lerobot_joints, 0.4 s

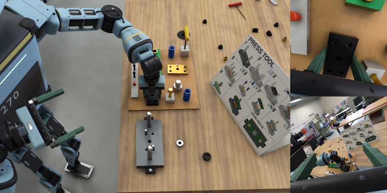R joints 61 31 -16 137 -114 68 37, 410 -86 454, 56 83 -9, 77 -55 -33, 110. L joints 70 51 -71 90 70 -84 -32, 484 333 15, 1 0 -100, 93 36 1, 56. Torso joints 502. Base. Camera 771 -382 1102, -24 52 -82, 93 38 -3
{"right_j1.pos": 61.4, "right_j2.pos": 30.8, "right_j3.pos": -15.5, "right_j4.pos": 136.6, "right_j5.pos": -114.3, "right_j6.pos": 68.3, "right_j7.pos": 36.5, "right_grip.pos": 100, "left_j1.pos": 70.0, "left_j2.pos": 51.0, "left_j3.pos": -70.7, "left_j4.pos": 90.2, "left_j5.pos": 70.1, "left_j6.pos": -83.9, "left_j7.pos": -32.1, "left_grip.pos": 51, "t1.pos": 501.9, "forward.pos": 0.0, "left.pos": 0.0, "turn_left.pos": 0.0}

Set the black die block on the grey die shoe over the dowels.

{"right_j1.pos": 61.2, "right_j2.pos": 30.9, "right_j3.pos": -15.4, "right_j4.pos": 136.8, "right_j5.pos": -114.2, "right_j6.pos": 68.3, "right_j7.pos": 36.6, "right_grip.pos": 100, "left_j1.pos": 71.4, "left_j2.pos": 51.6, "left_j3.pos": -69.8, "left_j4.pos": 92.1, "left_j5.pos": 71.1, "left_j6.pos": -86.2, "left_j7.pos": -31.2, "left_grip.pos": 42, "t1.pos": 502.0, "forward.pos": 0.0, "left.pos": 0.2, "turn_left.pos": 0.0}
